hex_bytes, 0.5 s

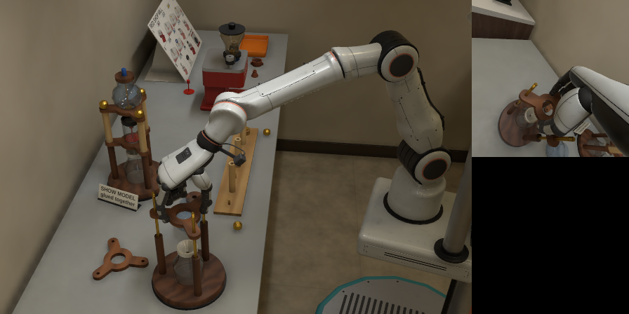R -139 983 1107, -1 100 1, -94 0 -33, 53, tips 22 14 177, 21 113 178, 9 64 89, -14 61 79, -31 59 72. Base. Camera 1244, 0 59 81, 100 1 0

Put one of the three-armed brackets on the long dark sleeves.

80C7F9B16800800800B97800800800800800800800800800800800800800800800800800800
